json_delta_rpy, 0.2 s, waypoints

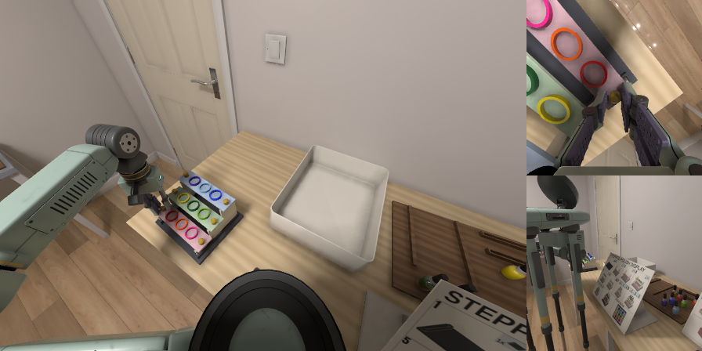R 532 340 878, -1 1 -100, -29 96 1, 21. Base. Camera 236 4 1348, 69 3 -73, 5 -100 0

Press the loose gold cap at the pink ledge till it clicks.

{"arm": {"position": {"x": 0.0, "y": 1.0, "z": 11.0}}, "base": {"forward": 0.2, "left": 0.2, "turn_left": 0.0}}
